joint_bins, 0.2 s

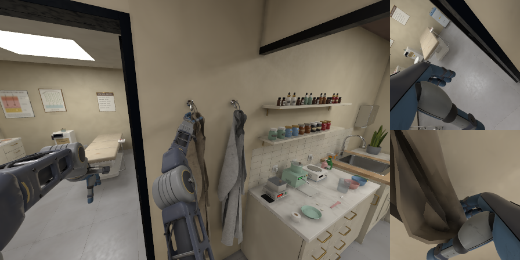R joints -10 43 -52 51 56 -7 -124, 911 -385 1668, 33 -89 30, 94 35 2, 78, tips 12 -6 104, 17 84 105, 3 85 105, -11 85 103. L joints 0 3 -2 95 2 44 -3, 688 135 1453, 0 0 -100, -100 0 0, 81, tips 13 10 103, 18 -89 104, 3 -89 105, -11 -90 102. Torso joints 758. Head -24 14. Camera 148 -38 1799, 88 -40 -25, -41 -91 0

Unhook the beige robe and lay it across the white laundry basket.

128 132 121 126 134 130 126 248 128 128 128 128 128 128 128 128 128 128 128 128 128 128 128 128 128 128 128 255 128 128 128 128 128 128 128 128 128 128 128 128 128 128 128
